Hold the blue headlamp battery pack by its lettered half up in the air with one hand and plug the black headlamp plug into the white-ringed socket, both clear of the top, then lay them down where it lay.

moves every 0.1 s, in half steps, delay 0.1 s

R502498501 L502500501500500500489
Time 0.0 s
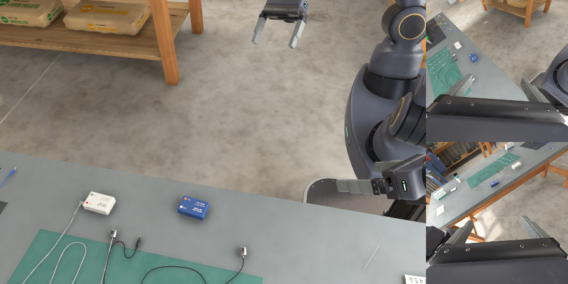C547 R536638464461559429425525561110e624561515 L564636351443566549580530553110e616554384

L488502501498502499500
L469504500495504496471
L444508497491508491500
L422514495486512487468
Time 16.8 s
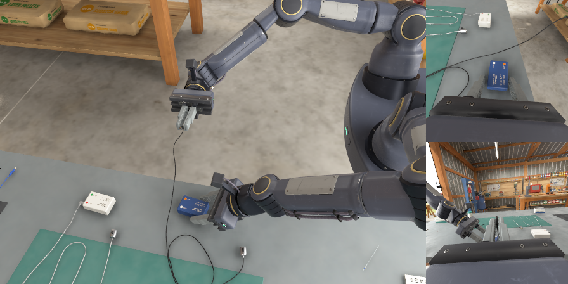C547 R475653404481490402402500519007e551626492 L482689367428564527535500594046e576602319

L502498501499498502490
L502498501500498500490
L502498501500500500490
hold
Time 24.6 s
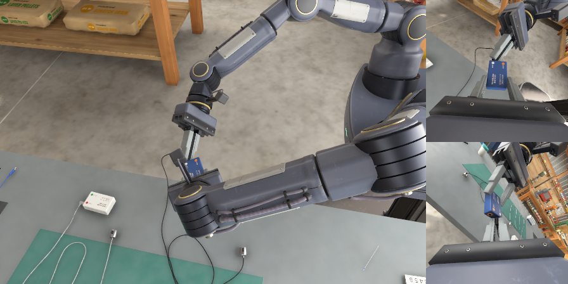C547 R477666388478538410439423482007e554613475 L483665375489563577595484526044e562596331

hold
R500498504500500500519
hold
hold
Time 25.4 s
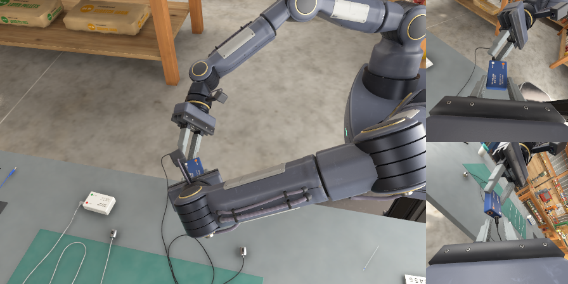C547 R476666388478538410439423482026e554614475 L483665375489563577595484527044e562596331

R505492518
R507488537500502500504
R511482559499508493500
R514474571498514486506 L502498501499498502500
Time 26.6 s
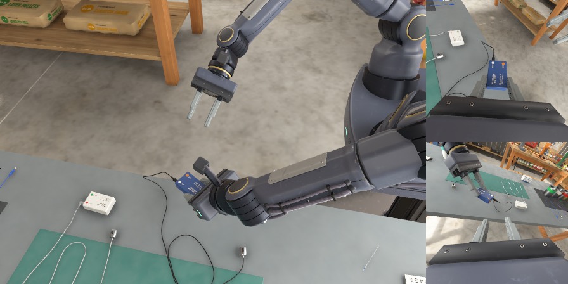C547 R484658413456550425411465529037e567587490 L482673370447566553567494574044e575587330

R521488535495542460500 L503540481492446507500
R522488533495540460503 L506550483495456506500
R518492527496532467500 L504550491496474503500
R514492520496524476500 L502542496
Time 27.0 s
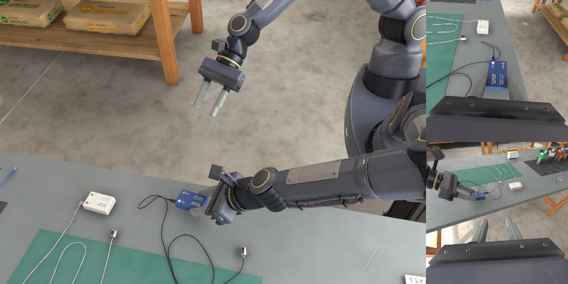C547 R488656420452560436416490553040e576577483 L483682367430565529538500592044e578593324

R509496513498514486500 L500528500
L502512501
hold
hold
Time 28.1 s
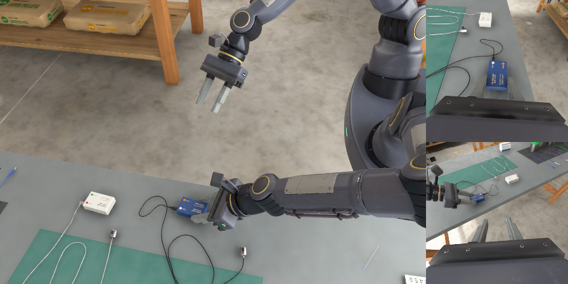C547 R490655422452565440422500563040e580574478 L482689366429565526535500594050e576601319

hold
L504496500
L512484499
L521468494499500502503
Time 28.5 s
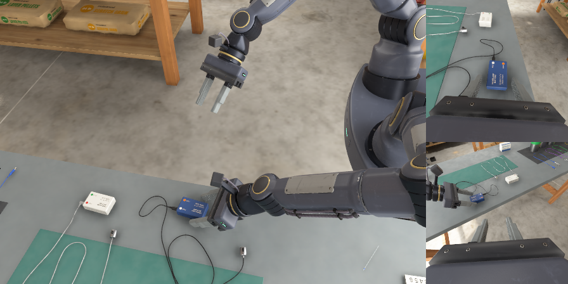C547 R489655422452565440422500563040e580574478 L483688366429565526535501594066e576600319

L534446490
L543430485
L547416485
L547410485
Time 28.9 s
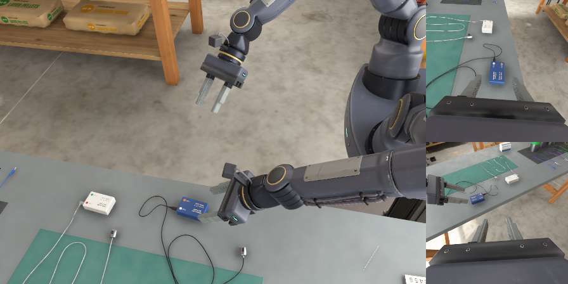C547 R490655422452564440422500563040e580574478 L490676363428565526534501594069e585590323

L542418487
L537432489
L522458495
L512478499
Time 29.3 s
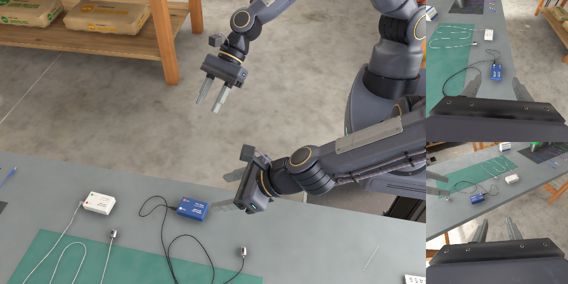C547 R490655422452564440422500563040e580574478 L498660361428565525534501594069e599573335

hold
hold
hold
hold
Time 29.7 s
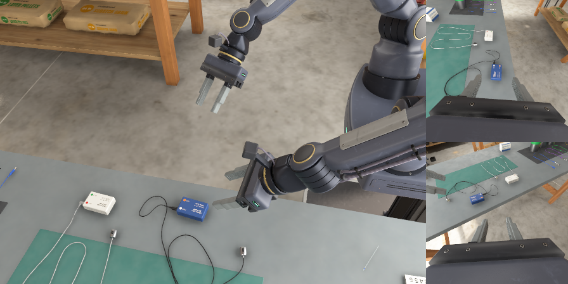C547 R489655422452565440422500563040e580574478 L499659361428565526535501594069e601571337

hold
hold
hold
hold
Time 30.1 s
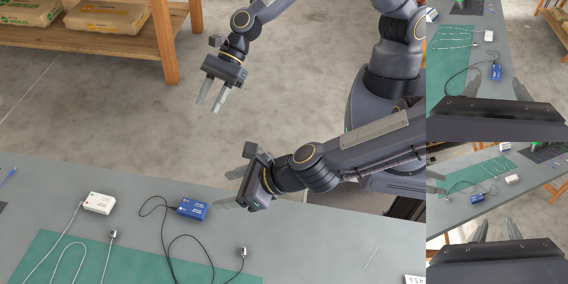C547 R490655422452564440422500563040e580574478 L499659361428565526535501594069e601571337

hold
hold
hold
hold
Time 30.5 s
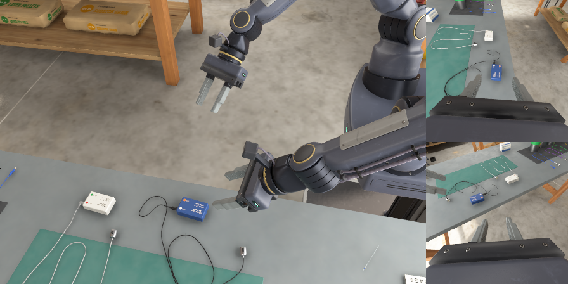C547 R490655422452564440422500563040e580574478 L499659361428565526535501594069e601571337

done
